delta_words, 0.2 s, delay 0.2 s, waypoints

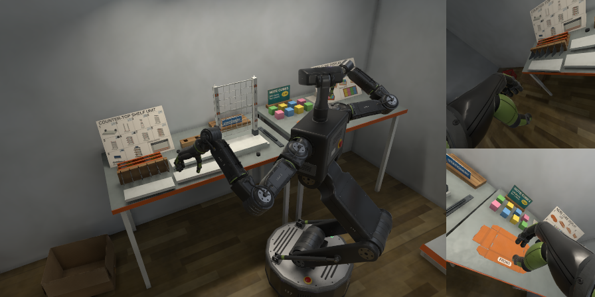R 590 747 1745, 1 100 4, -35 -4 94, 24, tips 15 27 124, 24 67 126, 6 67 125, -10 41 66, -22 39 59. L -195 746 1042, -9 100 4, 93 10 -36, 56, tips 15 -11 124, 21 -82 125, 4 -83 125, -13 -82 122, -27 -85 109. Base. Camera 1798, -4 53 85, 100 7 0

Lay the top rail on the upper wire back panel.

R left 60 down 50 away 10 ccw 17 tipleft 1 close 1t500501500i500500500m500499500l500500500 L right 1 down 1 tipaway 1 open 1t500501500i500500500m500500500r500501500l500500499 B499500500
